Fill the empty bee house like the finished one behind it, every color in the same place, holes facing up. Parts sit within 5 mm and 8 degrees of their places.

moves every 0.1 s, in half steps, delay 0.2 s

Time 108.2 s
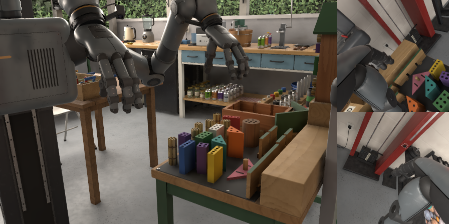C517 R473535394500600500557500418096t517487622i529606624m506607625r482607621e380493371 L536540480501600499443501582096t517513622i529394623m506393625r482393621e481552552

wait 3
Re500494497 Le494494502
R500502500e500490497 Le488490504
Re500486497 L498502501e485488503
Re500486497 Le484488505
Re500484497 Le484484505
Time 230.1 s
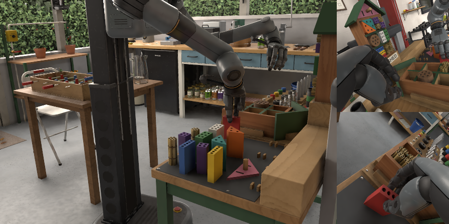C517 R551588518499600500542500591016t517531624i525564625m506563625r487540564e476489473 L609556592473585454481543588010t517466623i525440624m506440625r486440621e538533668

R500436500500508500500
R500422500500516500500e477446489
R500428500500526500500
R500442503498532501500
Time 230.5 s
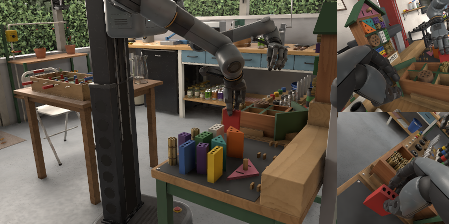C517 R551576518500600500547500588016t517531624i525564625m506563625r487540562e472480471 L609556592473584454481543588010t517466623i525440624m506440625r486440621e538533668

R503456510498536501500
R509464518498538501500
R510474527498538501500
R511482532500536500500
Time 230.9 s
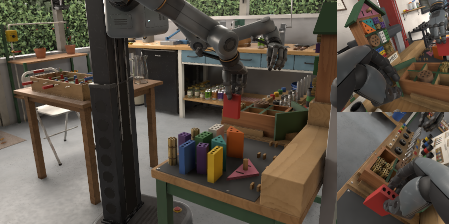C517 R552566519499600499566501575016t517531624i525564625m506563625r487540562e467472470 L609556592473584454481543588010t517466623i525440624m506440625r486440621e538533668

R512486533500536500500
R512490533500538500500
R514494532499540498500
R514494532499538498500
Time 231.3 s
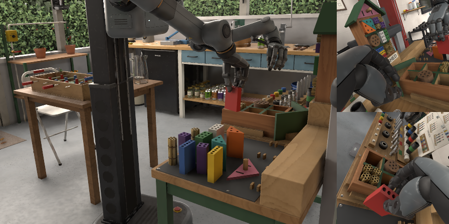C517 R555562527498600499586502551016t517531624i525564625m506563625r487540562e466477470 L609556592473585454481543588010t517466623i525440624m506440625r486440621e538533668

R514494529499538498500
R514496529499538498500
R512498531497538500500
R512498531497536500500
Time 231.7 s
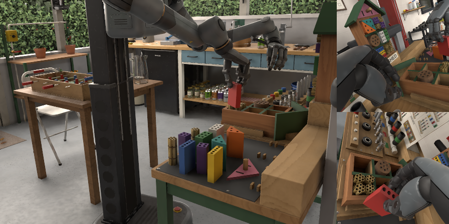C517 R557561533499600498596502528016t517531624i525564625m506563625r487540562e469487471 L609556592473585454481543588010t517466623i525440624m506440625r486440621e538533668

R514498532497536500500e542532516
R514496532497538500500
R512496533497538500500
R512498533497536500500
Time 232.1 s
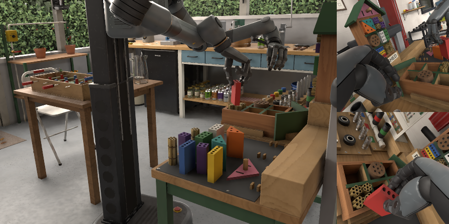C517 R560560540498600497600502500016t517531624i525564625m506563625r487540562e478495475 L609556592473585454481543588010t517466623i525440624m506440625r486440621e538533668

R513498535499536498500
R514496537499536498500
R514496539497536500500
R518496541497538500500
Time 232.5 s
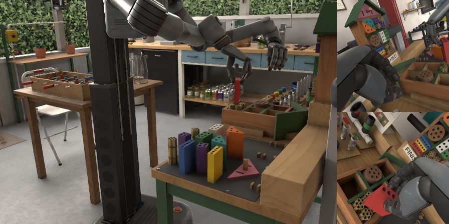C517 R563560548498600496595501468016t517531624i525564625m506563625r487540562e488504483 L609556592474585454481543588010t517466623i525440624m506440625r486440621e538533668

R520496547497538500500e562526561
R521498552497534500500
R519506550497522500500
R515514544497510500500
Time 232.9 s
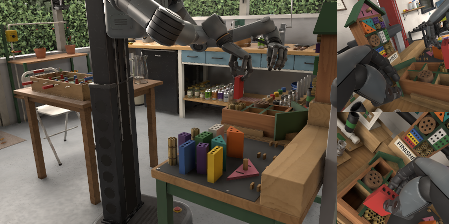C517 R567559558497600495582500443016t517531624i525564625m506563625r487540562e501510496 L609556592474585454481543588010t517466623i525440624m506440625r486440621e538533668

R509510526499504498500
hold
hold
hold
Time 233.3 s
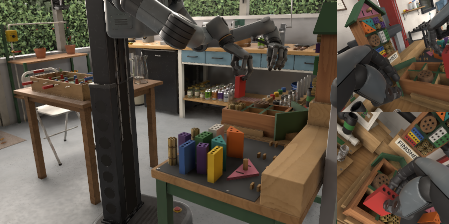C517 R570561564498600494579499439016t517531624i525564625m506563625r487540562e505512503 L609556592473585454481543588010t517466623i525440624m506440625r486440621e538533668

R500522500498494501500
R501540502496492501500t500505499m500496498r500501499
R501534502
R500518500500498500500
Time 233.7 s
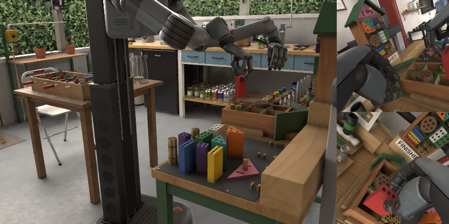C517 R570565564497600493581498442016t517531624i525564625m506563625r487541562e505513504 L609556592473585454481543588010t517466623i525440624m506440625r486440621e538533668

R501508502e503496500
R501504502
R500506500503500498500
R495508496506500495500
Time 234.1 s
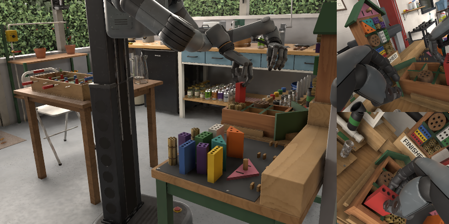C517 R570568564497600493582498443016t517531624i525563625m506562624r487541561e505513504 L609556592473585454481543588010t517466623i525440624m506440625r486440621e538533668

R495506496
hold
hold
hold
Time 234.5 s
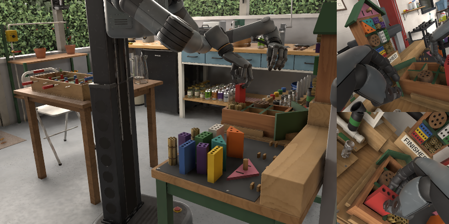C517 R570569564499600496582498442016t517531624i525563625m506562624r487541561e503514502 L609556592473585454481543588010t517466623i525440624m506440625r486440621e538533668

R499520498506500501500
R498542497510500500500
R496556495
R498558497503500500500e493514508
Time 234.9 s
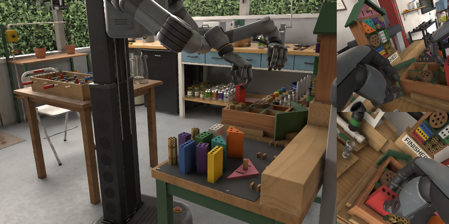C517 R570573564499600498582500442016t517531624i525563625m506562624r487541561e501516502 L609556592473584454481543588010t517466623i525440624m506440625r486440621e538533668

R498548501
R501530502
R498514501
hold
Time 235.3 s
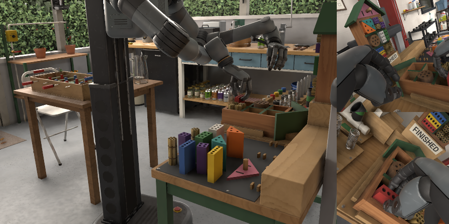C517 R569584564499600500582501442016t517531624i525563625m506562624r487541561e500519503 L609556592473585454481543588010t517466623i525440624m506440625r486440621e538533668

R499500498
hold
Rt501504499i500498500m500498500
Rt500501500i500499500m500499500
